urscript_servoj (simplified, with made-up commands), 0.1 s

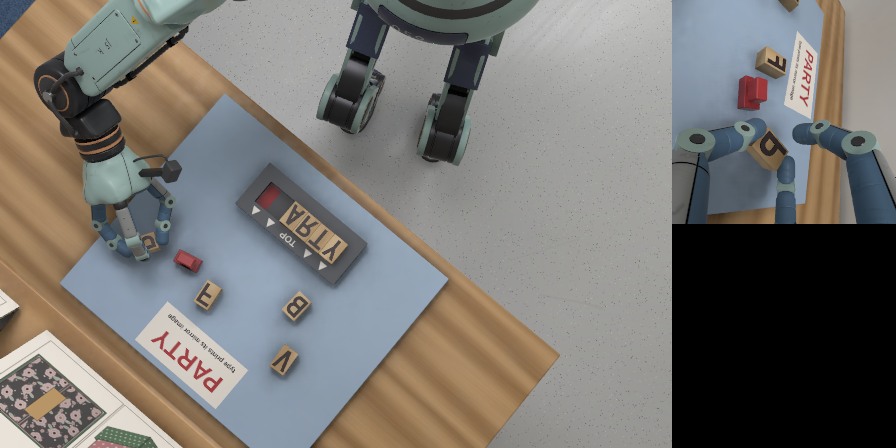R joints 46 35 97 -104 -64 107, 504 -258 67, 65 48 -59, 75 -52 41, 32, tips 0 -27 146, 15 9 143, -22 15 146. Torso joints 199. Base. Camera 533 34 1386, -11 -4 -99, -33 95 0
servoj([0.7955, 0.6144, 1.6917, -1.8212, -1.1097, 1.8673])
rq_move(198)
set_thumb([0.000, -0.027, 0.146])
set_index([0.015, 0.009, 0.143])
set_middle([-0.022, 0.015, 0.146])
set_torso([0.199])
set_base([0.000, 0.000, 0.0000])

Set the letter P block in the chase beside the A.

servoj([0.7940, 0.5827, 1.7351, -1.7891, -1.0823, 1.8681])
rq_move(227)
set_thumb([0.000, -0.021, 0.144])
set_index([0.014, 0.008, 0.143])
set_middle([-0.017, 0.008, 0.144])
